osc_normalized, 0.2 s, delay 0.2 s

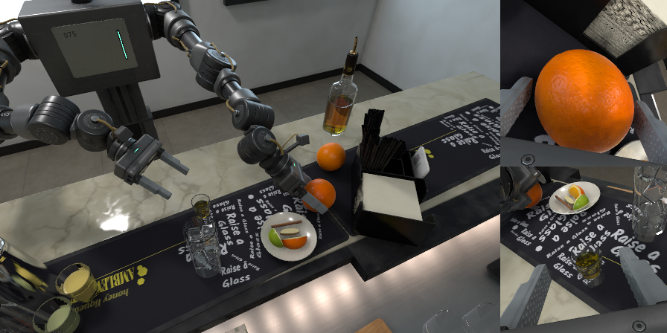R 732 101 122, 61 63 -47, 72 -69 0, 70. L 854 425 40, 52 59 -62, 85 -40 34, 99. Camera 1204 88 614, -64 28 -71, 40 92 -1

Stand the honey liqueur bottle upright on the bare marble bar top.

[0.000, 0.000, 0.000, 0.000, 0.000, 0.000, -0.27, -0.001, -0.003, 0.001, 0.000, 0.000, 0.000, -0.65]
